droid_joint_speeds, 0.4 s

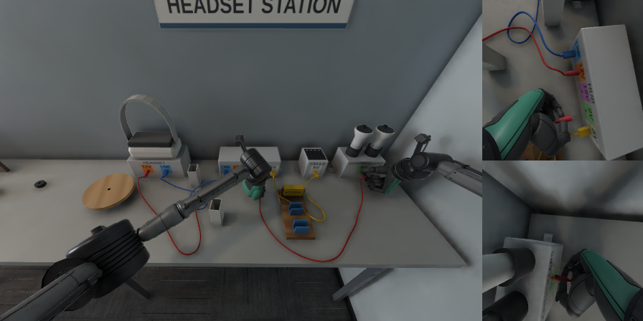R joints 56 64 -62 69 84 -49 117, 607 -449 33, 60 60 -53, -4 -64 -77, 0, tips 16 36 105, 19 57 107, 7 45 62, -10 43 56, -22 42 51. L joints 52 6 -59 80 26 -82 172, 569 -83 41, 54 -62 -56, 5 -65 76, 1, tips 17 -35 106, 18 -56 108, 7 -44 68, -10 -41 61, -21 -40 55. Torso joints 260. Base. Head 0 35. Camera 132 0 521, 75 0 -66, 0 -100 0

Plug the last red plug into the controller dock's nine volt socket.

[-0.06, 0.12, 0.00, 0.16, 0.00, 0.04, 0.07, 1.00, 0.000, 0.000, 0.000, 0.000, 0.000, 0.000, 0.000, 0.000, 0.000, 0.000, 0.000, 0.000, 0.000, 0.000, 0.000, -0.01, 0.01, 0.00, 0.04, -0.01, -0.01, 0.01, 0.99, 0.000, 0.000, 0.000, 0.000, 0.000, 0.000, 0.000, 0.000, 0.000, 0.000, 0.000, 0.000, 0.000, 0.000, 0.000, 0.000, 0.001, 0.000, 0.004, 0.00, 0.00]
